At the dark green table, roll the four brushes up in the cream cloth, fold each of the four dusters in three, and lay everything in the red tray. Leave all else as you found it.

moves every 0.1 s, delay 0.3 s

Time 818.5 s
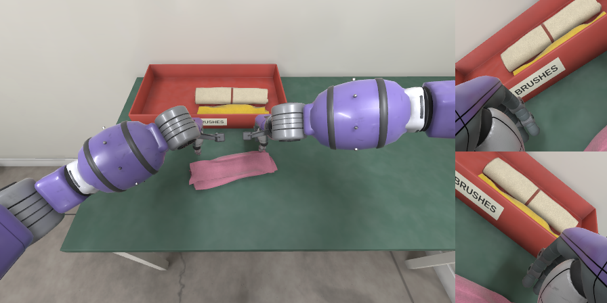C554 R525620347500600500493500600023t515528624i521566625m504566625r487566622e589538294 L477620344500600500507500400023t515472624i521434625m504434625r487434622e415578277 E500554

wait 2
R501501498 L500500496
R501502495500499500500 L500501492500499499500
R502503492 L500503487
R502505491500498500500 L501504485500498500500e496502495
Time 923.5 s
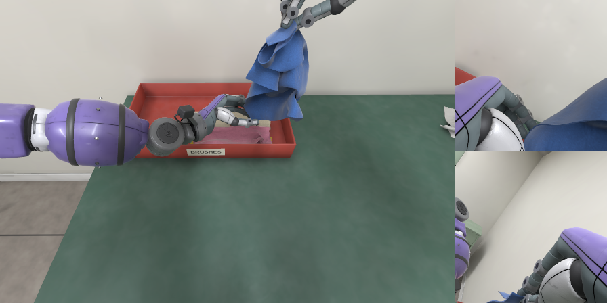C554 R521528328445582517422443524000t515538625i522548625m506549626r487547621e616521265 L515586342597525500501500400032t515477624i521430625m504430625r487430622e407545291 E500554

Lt500496500i500504500m500505500r500506500
Lt500495500i500505500m500505500r500506500
Lt500495500i500505500m500505500r500506500
Lt500495500i500505500m500505500r500506500
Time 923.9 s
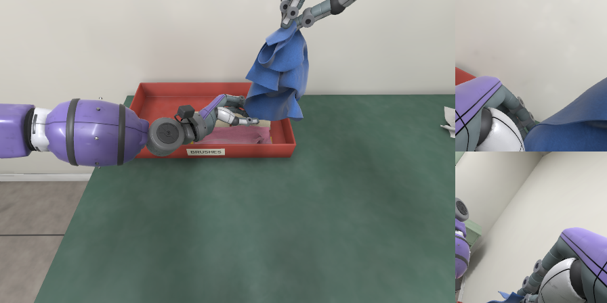C554 R521528328445582517422443524000t515538625i522548625m506549626r487547621e616521265 L515586342597525500501500400022t515472625i521435625m504436625r487436622e407545291 E500554

Lt500495500i500505500m500506500r500506500
Lt500495500i500505500m500506500r500506500
Lt500495500i500505500m500506500r500505500
Lt500495500i500505500m500505500
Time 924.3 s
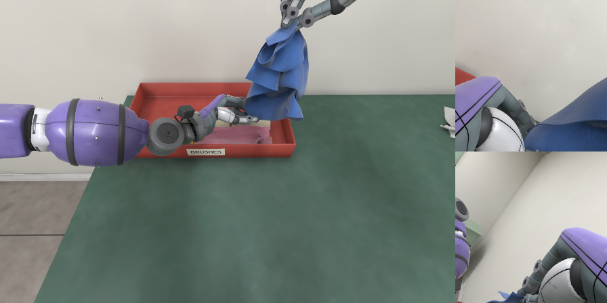C554 R521528328445582517422443524000t515538625i522548625m506549626r487547621e616521265 L515586342597525500501500400011t515467625i521440625m504442626r487443622e407545291 E500554

Lt500495500i500505500m500504500r500503500
Lt500495500i500506500m500505500r500504500
Lt500493500i500506499
Li500506498m500503499
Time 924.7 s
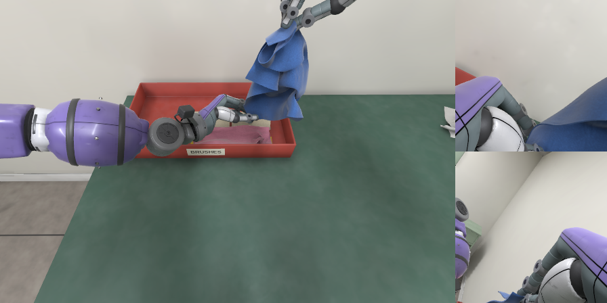C554 R521528328445582517422443524000t515538625i522548625m506549626r487547621e616521265 L515586342597525500501500400000t515461625i521447626m504449626r487449622e407545291 E500554

Lt500489496i500508497m500504498
Lt502473489i498517492m501508495
Lt504460480i497525488m501512493
Lt505457477i495526487m501512493
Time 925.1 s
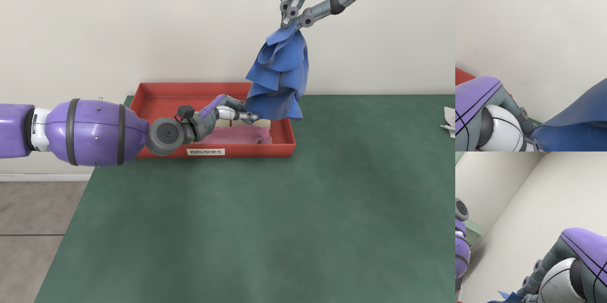C554 R521528328445582517422443524000t515538625i522548625m506549626r487547621e616521265 L515586342597525500501500400000t515460626i521448626m504452626r487453622e407545291 E500554

hold
Lm500512493
hold
hold
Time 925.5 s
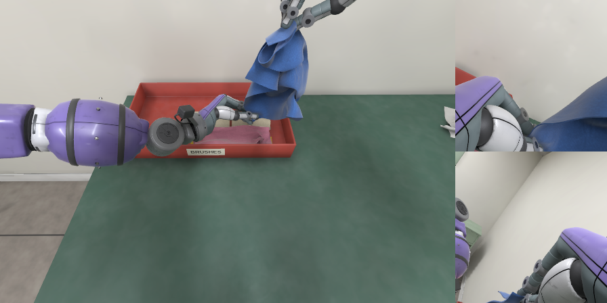C554 R521528328445582517422443524000t515538625i522548625m506549626r487547621e616521265 L515586342597525500500500400000t515458626i522450626m505453625r487453622e407545291 E500554

hold
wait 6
Le503492504
Le505487507
R501500500 L498499500500501501500
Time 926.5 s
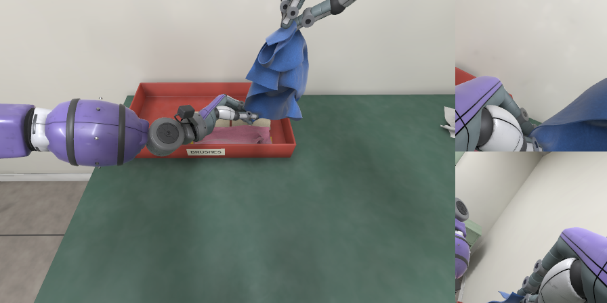C554 R521528328445582517422443524000t515538625i522548625m506549626r487547621e616521265 L515586342597525500500500400000t515458625i522450626m504455625r487453622e407545291 E500554

R504502500500502500500 L491498499500503502500
R507503499500505500500 L483493498501504503500
R509505498500507500500 L476490497502506505500
R512507498500508500500 L472486497504508507500
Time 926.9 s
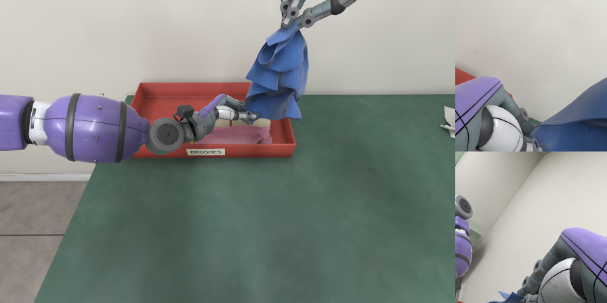C554 R522528328446582518422443525000t515538625i522548625m506549626r487547621e617521265 L513585342596527499499500400000t515458625i522450626m504455625r487453622e407541292 E500554

R513509499500509500500 L472483497504509509500
R513510499500510500500 L474480497505509511500
R512511498500510500500 L478478496506509512500
R513512498499509500500 L480476496507508513500
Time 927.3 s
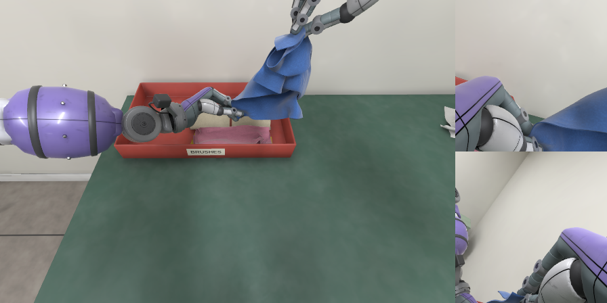C554 R526530328447582523425443532000t515538625i522548625m506549626r487547621e619522260 L504582341594534492490503401000t515457625i522449626m504455625r487453622e400539287 E500554

R512512499497508500500 L485475497507507513500
R512513500496507500500 L489473497508506513500e494470494
R511514500495506500500 L491474497508505513500
R511514500494506500500 L493472497509504514500
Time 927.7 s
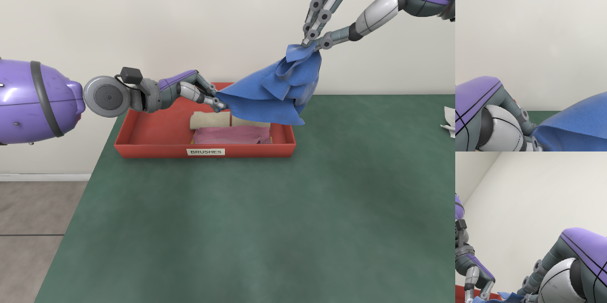C554 R531535327451582529430443543000t515537625i522548625m506549626r487547621e622523253 L494573339585551485477509403000t515457625i522449626m504455625r487453622e392533280 E500554

R509515500493506499500 L495473497509503514500
R508515500494505499500 L496472497510502513500
R506515501494505500500 L497473496510501513500
R505515501494505501500 L498473496511500513500e501477493
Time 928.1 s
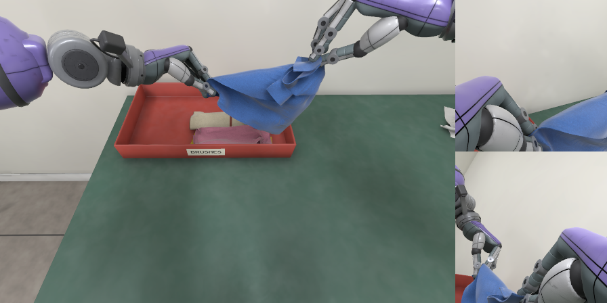C554 R536542327454585527435447555000t515537625i522548625m506549626r487547621e623524248 L490561338570570488468516407000t515456625i522449626m504455625r487453622e390517277 E500554

R504515500494505501500 L500473496511500513500e502477494
R503515500494505501500 L501475496511499512500e503480495
R501515501493506503500 L503475496512498511500
R499516501492506505500 L504477496512497511500
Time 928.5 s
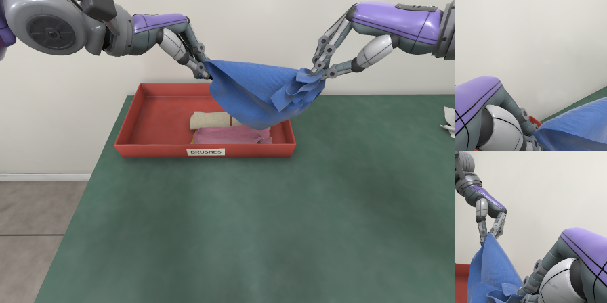C554 R538548327455586522439452563000t515537625i522548625m506549626r487547621e624525247 L488551337556583500464524410000t515456625i522449626m504455625r487453622e390507274 E500554

R498514501492506506500 L505476496513497510500
R497517501491506506500 L506477495513497510500
R496518500491506505500 L508477495513495508500
R495517501491506506500 L509476495513494506500
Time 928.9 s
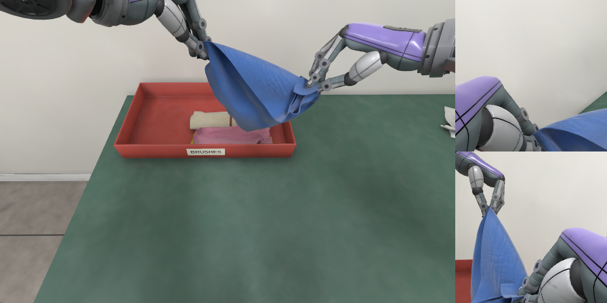C554 R538553327452586518447455572000t515537625i522549625m506549626r487547621e624526246 L489542336544589515463533413000t515456625i522449626m504455625r487453622e392502273 E500554

R494518501491506506500 L510477495513494504500e512485504
R493516501493506505500 L510481496511495503500e512485504
R494512500495504503500 L508485496509496503500
R496508500496503502500 L505491498506498502500
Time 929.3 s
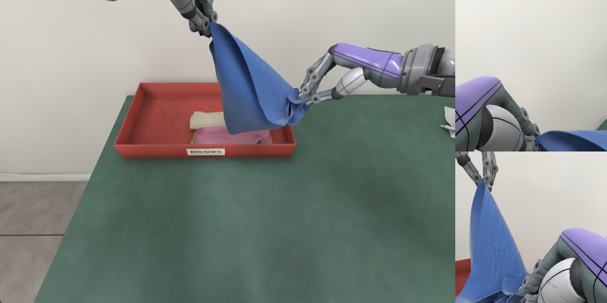C554 R536561328445583510458462583000t515537625i522549625m506549626r487547621e623528249 L492531335532588536466546418000t515456625i522449626m504455624r487453622e396495274 E500554

L503495499
hold
hold
hold
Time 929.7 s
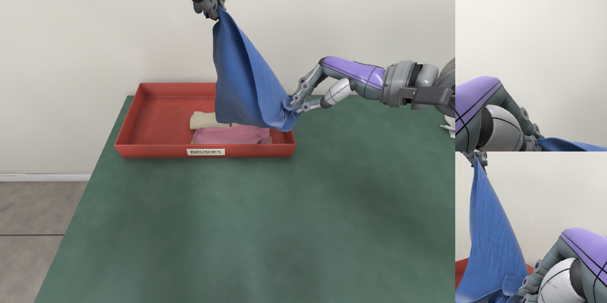C554 R534565328442581508464466587000t515537625i522549625m506549626r487547621e623528250 L495526334528584546467553422000t515456625i522449626m504455624r487453622e399492276 E500554

hold
Rt505539479
Rt503528486i498487493m499497496r499507502
Rt501501497i499511500m498513500r499517502
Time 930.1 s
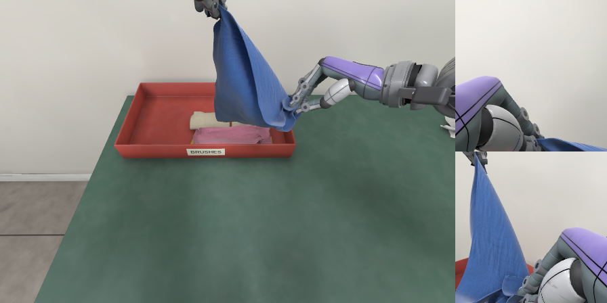C554 R534565328443581508463466587000t515537625i522549625m506549626r487547621e623528250 L495526334528584545467553422000t515456625i522449626m504455624r487453622e399491276 E500554

Rt500477500i501528500m499528500r499533501
Rt502471501i503526500m499525500r500523499
Ri502523499r502512498
Rt500491500i500510500m500509500r501507499
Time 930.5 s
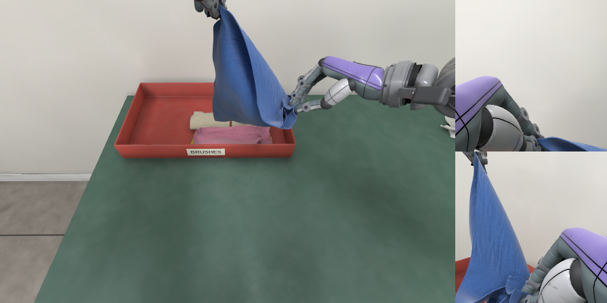C554 R534565328443582508463466587003t514538623i519556625m504557625r486559623e623528250 L495526334528585545467553422000t515456625i522449626m504455624r487453622e399491276 E500554

Ri500503500m500505500
L500500500500499500500
hold
L500500499500500500500
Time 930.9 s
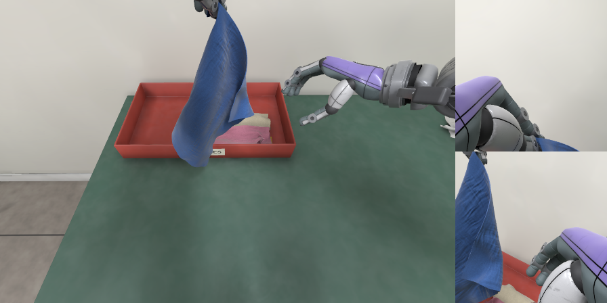C554 R534565328443582508463466587056t515511624i521582625m504581626r487582622e623528250 L495526334528585545467553422000t515456625i522449626m504455624r487453622e399491276 E500554

hold
L500500500
hold
hold
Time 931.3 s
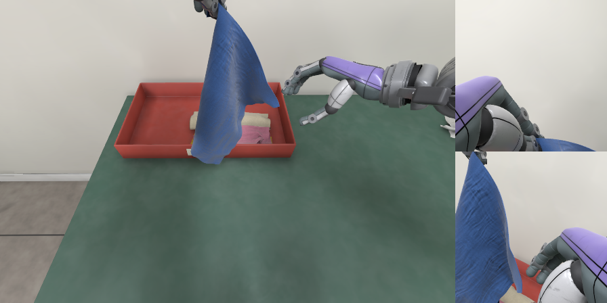C554 R534565328443582508463466587056t515511624i521582625m504582626r487583622e623528250 L495526334528585545468553421000t515456625i522449626m504455624r487453622e399491276 E500554

hold
hold
hold
hold
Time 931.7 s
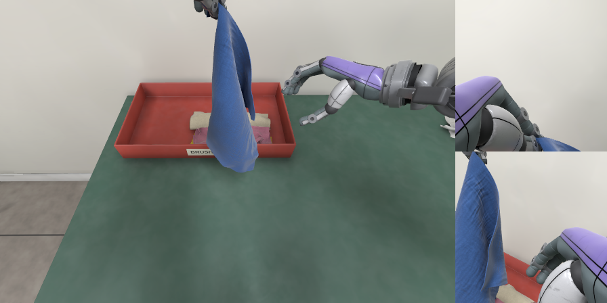C554 R534565328443582508463466587056t515511624i521582625m504582626r487583622e623528250 L495526334528585545468553421000t515456625i522449626m504455624r487453622e399491276 E500554

R503503500498501503500
R507506500495502505500
R511509501492504508500
R512511501490505510500
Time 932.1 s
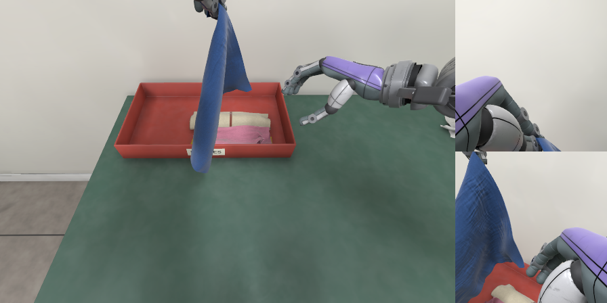C554 R534565328442581507464466587056t515511624i521582625m504582626r487583622e623528250 L495526334528585545468553421000t515456625i522449626m504455624r487453622e400491276 E500554

R511513501490505511500
R510514501490505511500
R508515500490506511500
R505515500490506511500
